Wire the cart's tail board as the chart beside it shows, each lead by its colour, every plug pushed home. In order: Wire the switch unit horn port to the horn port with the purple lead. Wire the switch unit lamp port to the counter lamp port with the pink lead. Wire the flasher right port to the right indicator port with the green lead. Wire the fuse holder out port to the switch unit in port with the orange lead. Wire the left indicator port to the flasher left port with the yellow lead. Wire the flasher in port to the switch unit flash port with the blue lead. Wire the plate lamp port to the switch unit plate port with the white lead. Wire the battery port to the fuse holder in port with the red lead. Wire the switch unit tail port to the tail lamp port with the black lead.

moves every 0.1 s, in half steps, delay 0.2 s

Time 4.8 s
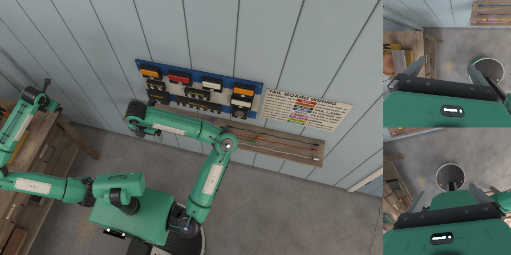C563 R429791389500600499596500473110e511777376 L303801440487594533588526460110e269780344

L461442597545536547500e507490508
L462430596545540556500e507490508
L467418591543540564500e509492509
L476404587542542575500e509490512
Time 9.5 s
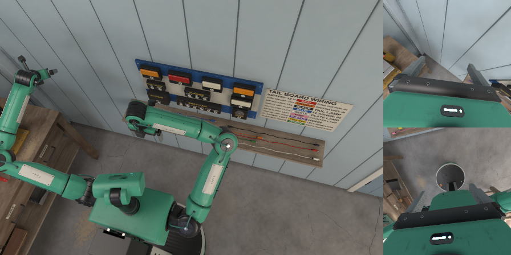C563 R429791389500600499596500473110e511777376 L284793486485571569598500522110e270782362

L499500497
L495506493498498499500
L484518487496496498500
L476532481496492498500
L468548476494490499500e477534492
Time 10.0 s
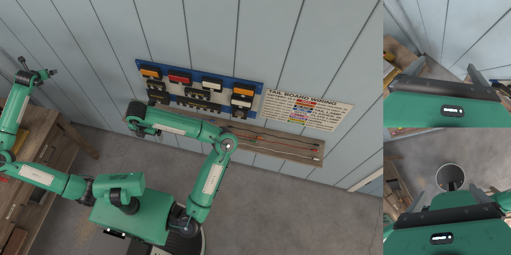C563 R429791389500600499596500473110e511777376 L283794486485571568597499523110e270783361

L466562470492490498500e471546491
L465578468491488495500e468556492
L472592467489488494500e468562492
L484598466487488495500e470568497
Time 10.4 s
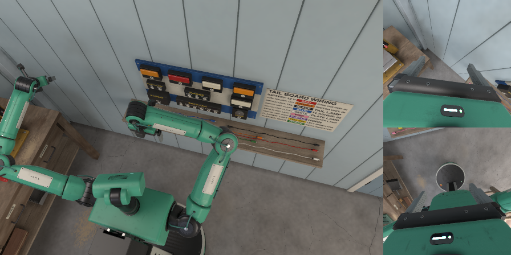C563 R429791389500600499596500473110e511777376 L276806481481575564596499529110e265790359

L497608467487490495500e471578503
L515610472488492496500e475584509
L533608477490494497500e479590518
L552602483492496498500e487590529
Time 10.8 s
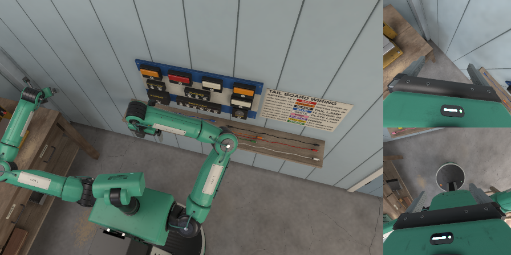C563 R429791389500600499596500473110e511777376 L272826475480580557593497537110e258805357

L573592487494500499500e494590540
L591580492496504500500e502590551
L604566497499506502500
L613550497503508504500e516578563
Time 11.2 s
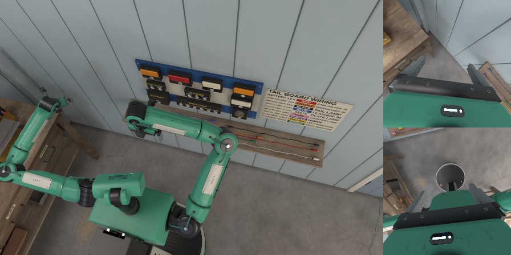C563 R429790389500600499596500473110e511777376 L285851472480584551592498539110e255823362

Re496498503 L618534495505510503500e525566568
L618518495509510505500e530550571
L618504495513512505500e534540568
L608494493513512505500e536530565
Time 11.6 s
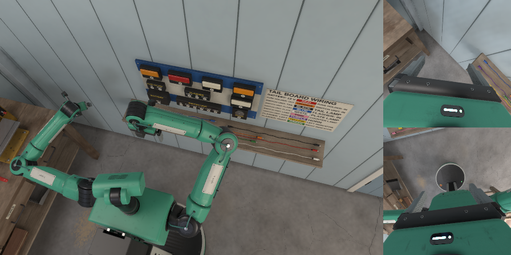C563 R429791389500600499596500473110e511777376 L308861472482582554594499534110e258839374

L594490489513510505500e533520556
L586484487514510503500e533512552
L573484487512508502500e527506542
L556486489510506503500e524504536
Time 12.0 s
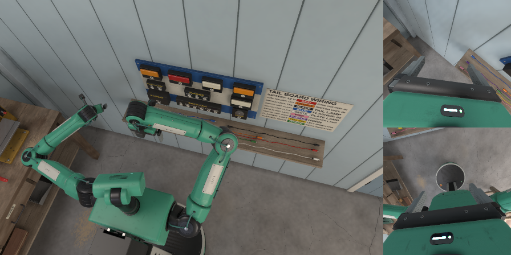C563 R429791389500600499596500473110e511777375 L330861471483576563596500526110e264846388

L540488490508504502500e520504527
L524490493504504500500e510504515
L512494495e504496505
Le503502504
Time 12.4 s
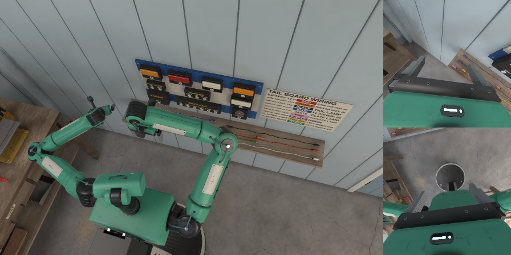C563 R429791389500600499596500473110e510777375 L341858470484571569597500522110e269847396

hold
L501498498
hold
hold
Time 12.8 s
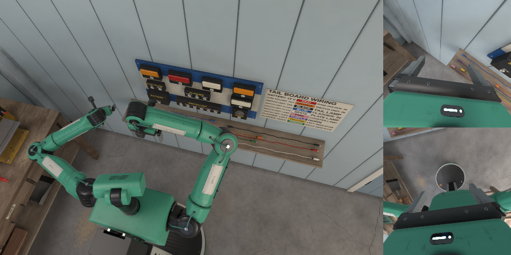C563 R429791389500600499596500473110e510778375 L342858470485571569598500522110e270847396

R510514503501504498460e511494492 L504504497500498500460
R517532511503508495460e523484478 L507510499502494501460
R529554522506514492460e532476462 L512520499502490501460
R540574531507520490460e534486462 L515530501500486500460
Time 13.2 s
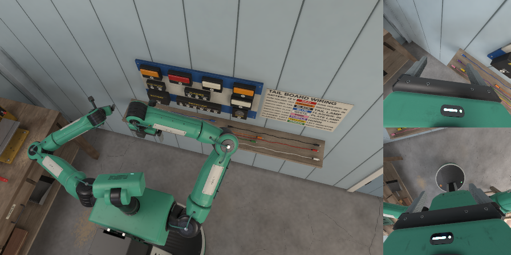C563 R430792390500600499596499472109e511777375 L342859470484571569597500522100e270847396

R549590540509526487460e535508482 L517538502500482500460
R552604546510528485471e530526503 L520544504500480500480
R556610548510530485500e528534511 L520546506500480500500
R557608546510530485500e523536512 L520546504500480500500
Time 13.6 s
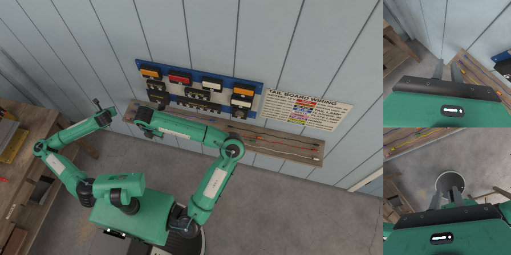C563 R437807396508600504591494458028e518775368 L344865470478571567595500532020e274850401

R558610545511530483500e519536515 L521546502502478501500e538524532
R555610545511530483500e513536518 L521546502502480501500e536512531
R557610546513530484500e508538523 L521544502500480500500e536504531
R555608545513530484500e506540526 L521544502500480500500e536502531
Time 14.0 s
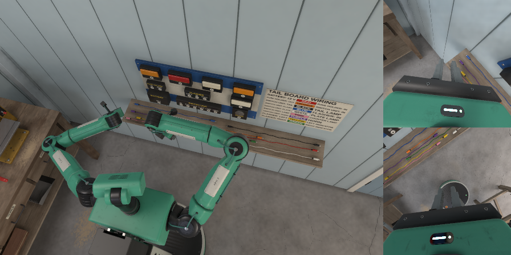C563 R450835409523597508576487436019e524782371 L349877472466571562588500548019e281856408

R555608545511530483500e500542530 L521546502500480500500e538500532
R557610546511530483500e496546532 L521546502500480500500e538500530
R554608547513530484500e494548533 L520544504500480500500e539500528
R555608545513530484500e490550535 L521544502500480500500e541500529
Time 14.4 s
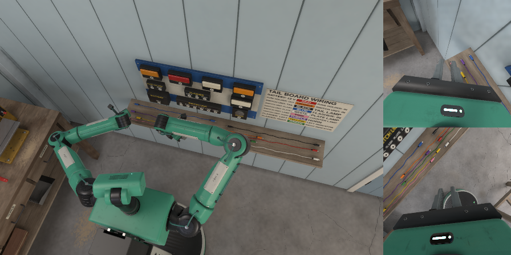C563 R462859419537593508557484420019e525790376 L353888474457571556579500561019e289856414

R555610545511530483500e486556538 L521546502500480500500e544500528
R553608545510530485500e484560539 L521544502502480501500e544500528
R554610547511530483500e479566539 L521546502500478500500e546502525
R554606547513530484500e475568539 L522546505500478500500e548498526
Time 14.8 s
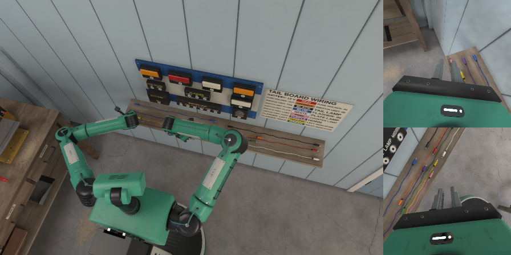C563 R474883430550587506536486408019e523801383 L358898475449571549569500572019e297856420

R553602553514532483500 L520546518501478498500e551492527
R555594562515536481500 L519548533501476498500e556484530
R550574568513538480500 L515542553500476500500e566474533
R543550568512534482500 L511536565500478500500e568480530
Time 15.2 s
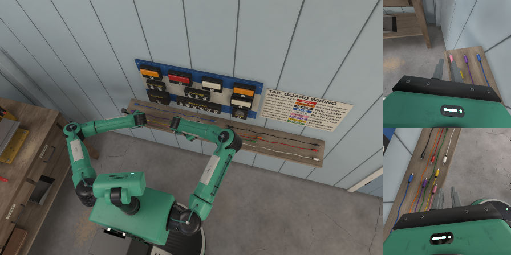C563 R485906441561579500511491401019e518815391 L362909478441571540556500583019e306855426

R531528553512526486500 L506524556500482500500e553494519
R518516535509518491500 L503516536501488498500
R508504515505508496500 L503504515
R503498504
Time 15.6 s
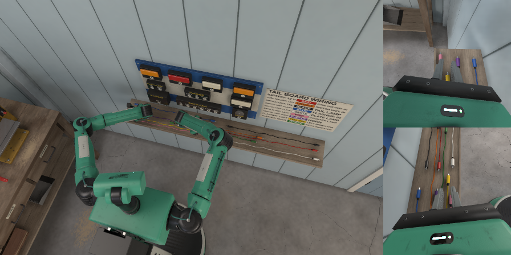C563 R493917454569571490488499401019e508827398 L363916491436570530542500591019e319851432

hold
hold
hold
hold
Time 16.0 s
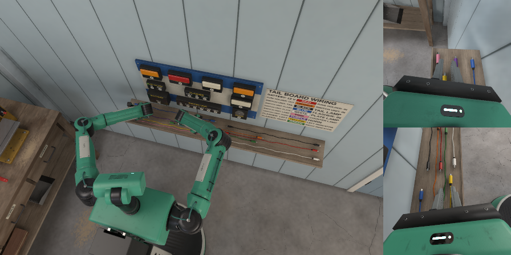C563 R494917455570571490486500401019e506829399 L364917492436571530541500591019e321852433

L498498499
R499496497
hold
L501498498
hold
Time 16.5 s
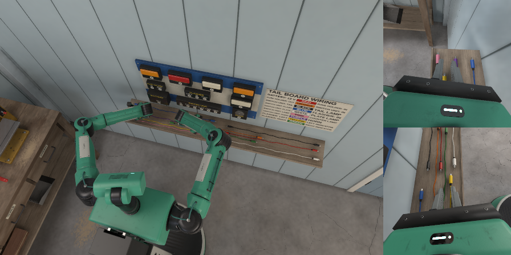C563 R494917455570571490486500401019e506829399 L363917492436571530542500591019e321852433

hold
R502506508 L501504512
R505514521500502500500 L500512525499498502500
R506522531 L499520536
R505524532 L497524539
R504524522 L498524529
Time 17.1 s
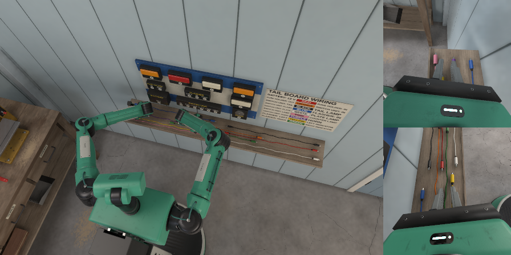C563 R494918457570571490485500401019e504831399 L363918495435571529541500591019e323853433

R501522510 L500522513
R501520503 L502518501
R501518498 L501516498
L501508498
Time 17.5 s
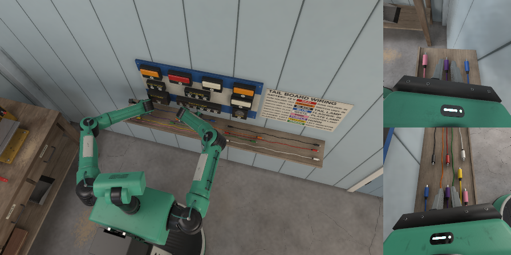C563 R495924463570571489485500401019e500837401 L362924502435571528540501591019e327855434

R501502498
hold
R501500498500500500481 L501498498500500500481
hold
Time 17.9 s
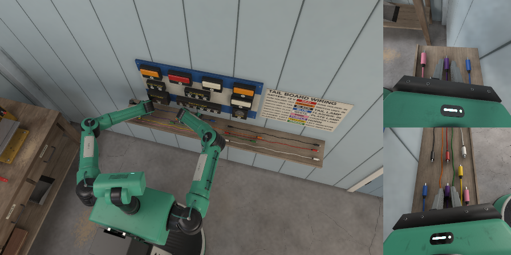C563 R495926463570571489485500401019e499839401 L362927502435570529541500591019e328857434

hold
hold
hold
hold
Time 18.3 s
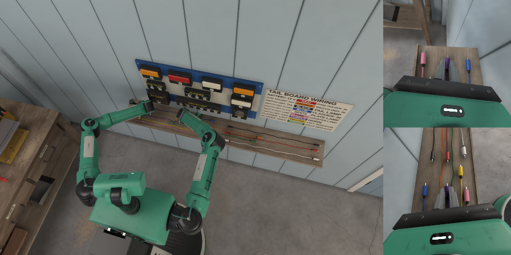C563 R495926463570570489485500401011e499839401 L362927502435570529541500591011e328857434

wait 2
R497484494 L503482490
R489464487 L505464482
R480438473500494500500 L506438464500506500500
R471422457500484500500 L507420445501516498500
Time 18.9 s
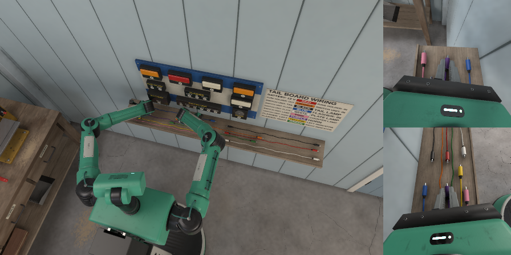C563 R494926463570570489485500401011e499838401 L363926501435570529541501591011e327856434

R469410440500470500500 L509408423502530496500
R474410427498460499500 L517408409503540495500
R492420426498456499500 L544418406503544495500
R512432431500454500500 L575430411501546494500e489450499
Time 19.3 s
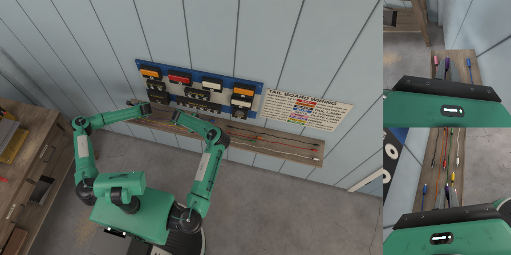C563 R489911455571571499498500400011e506823398 L365911491441571537552499585011e316848432

R531448446500456500500 L603446423500542496500
R541460461498460499500 L622456434501540494500
R547472475498464499500 L633470447503538495500
R551480486500466500500e570490442 L638476458503536495500
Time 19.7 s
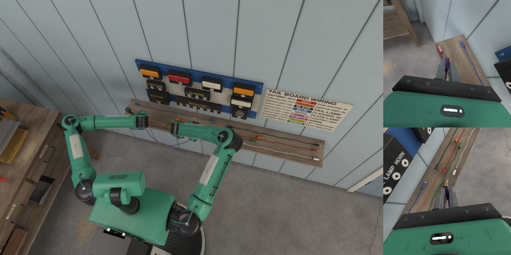C563 R490896441568570522531501405011e520806388 L379895473459573555576494564011e312838431

R552484492500466500500e579512438 L642480463502534496500
R553486494500468500500e584526432 L642482465500532496500
R551484493500468500500e581526425 L640484464501532494500
R551482493500468500500e571518422 L637482465503532495500
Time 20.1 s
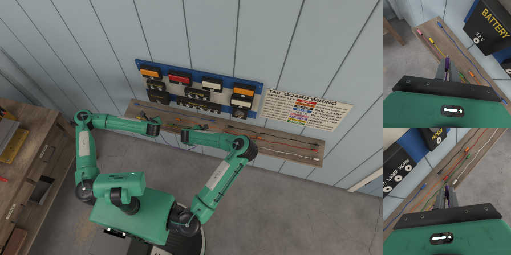C563 R501891438559570539555500416011e535803375 L409890464478573565590490542011e330836437

R549482493500468500500e567520418 L640480464503534495500
R549484493500468500500e565530412 L642482463501534494500
R549486493500468500500e556528412 L641484462501532494500
R548484494500468500500e551530409 L638482463503532495500
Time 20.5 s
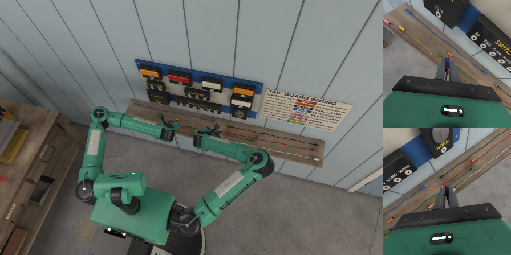C563 R512888437548571551573500432011e551808358 L439887458496572569597487519011e352835439

R547482493501466498500e548538406 L638480463504534493500
R548484492501466498500e541536406 L636480462502534492500
R547484493500468500500e529530416 L636480466501534494500
R546484504500470500500e522530430 L630482477501530494500
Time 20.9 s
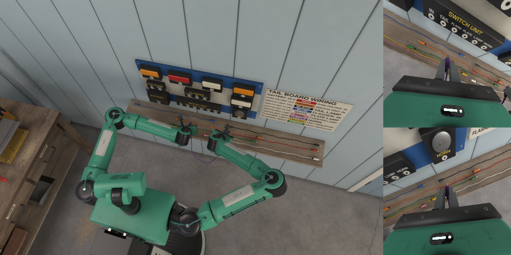C563 R523885436534571562588500452011e563815338 L470883450515571569599484495011e373834436

R543486539502480501500 L601488520500522496500
R535492571502490501500 L564492562502512496500
R520496572 L531496573
R510496549 L512498554
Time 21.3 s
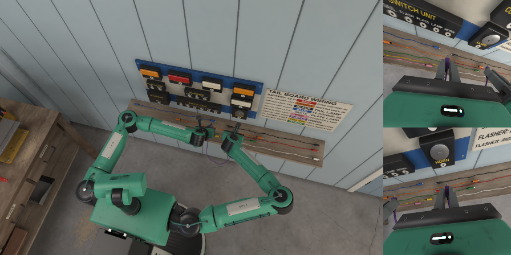C563 R533883438520571568596501471011e568820325 L497880448531570564595481475011e390834431

R505496521501500498500 L503496524
R501496503
L496496498500500500500
hold
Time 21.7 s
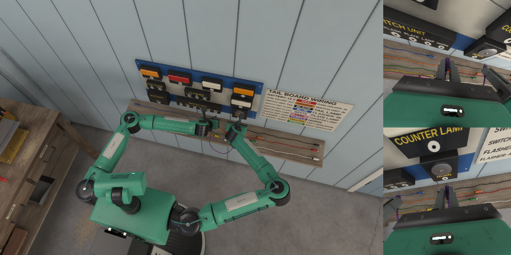C563 R537883450519571568596501472011e566819332 L502880459533569564594480473011e392835430

hold
hold
R496498498 L496498500
R494498499 L493498501
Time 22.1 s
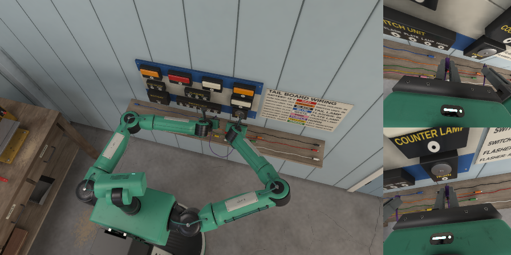C563 R537883450520570568596500472011e566819332 L502880459533569564594480473011e392835430

hold
R496496500
hold
hold
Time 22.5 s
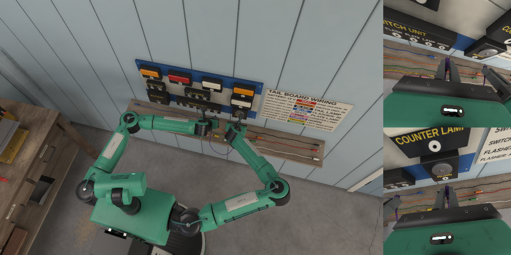C563 R536883450520570568596500472011e566819333 L501880460533569564594480473011e391835431

hold
hold
hold
hold
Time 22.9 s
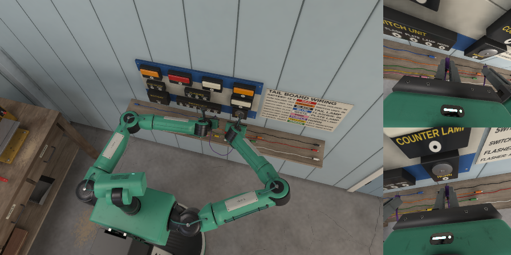C563 R536882450520571568596500472011e566819333 L502880460533569564594480473011e391835431

hold
hold
hold
hold
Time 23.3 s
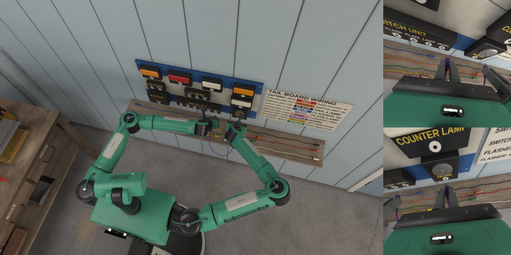C563 R536882450520571568596500472011e566819333 L501880460533569564594480473011e391835431

hold
hold
R498510504500498500500 L496510507
R499524511500496500500 L494522515
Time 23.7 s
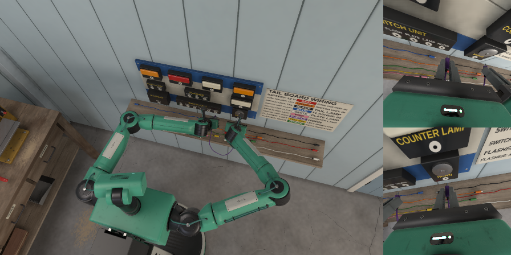C563 R536882450520571568596500472011e566819333 L501880460533569564594480473011e391835431

R498536517501494498500 L494536524501502498500
R499540520503492499500 L493540530
R501534523e494508524 L495534531
R503522524501496498500 L498520529
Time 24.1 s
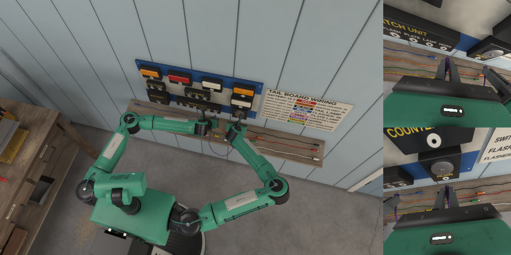C563 R536887452518570569597500475011e566821335 L501885463534569564594480473011e390837431

R502506522501498498500 L501508523
R503500515 L502500517
R502496513 L503498511
R501498510 L501498510
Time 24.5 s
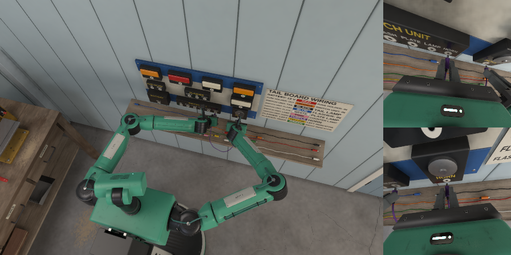C563 R537893458516570570598500478011e564822340 L501890469534569564594479472011e390841431

R501498510 L502498513
R502498513 L504498514501502498500
R501498514 L505498516
R501498514 L504498518
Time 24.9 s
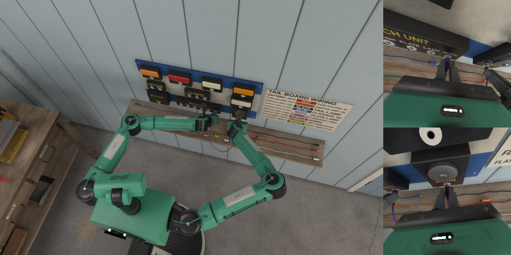C563 R538893460516570570598500478011e564822342 L501890471534569564594479473011e391841430

R501498514
L503498511
hold
hold
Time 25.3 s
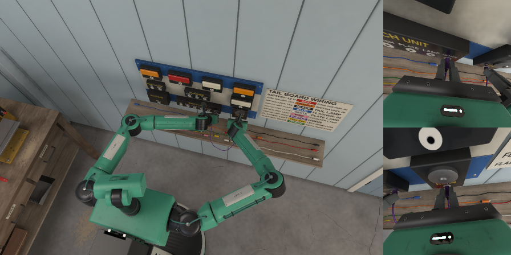C563 R539893461516570569597500478011e563822343 L502890472534570563594479472011e391841430

R500498509
R502498513
R501498514
hold
hold
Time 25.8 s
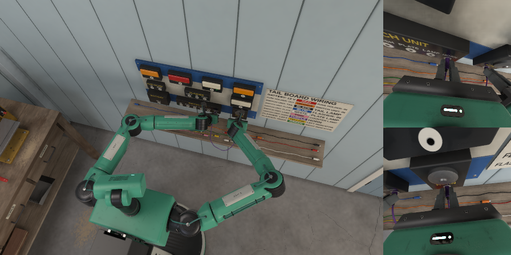C563 R539893462516571569597500478011e563822344 L502890472534570563594479472011e392841430

R501498507503500499500 L502498505501500498500
R500498500500500500515 L499498502500500500515
R498498499500500500509 L498498499500500500509
hold
R496494495
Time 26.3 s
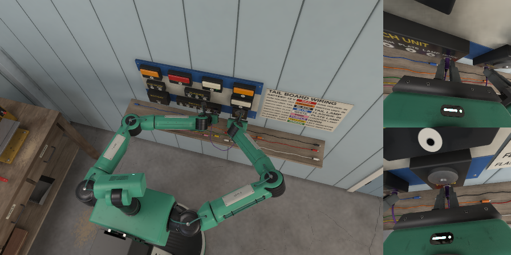C563 R539893462516571569597500477011e563821344 L502890472534570563594479473012e392841430

hold
hold
R497496496 L496496498
R495488488 L493488487
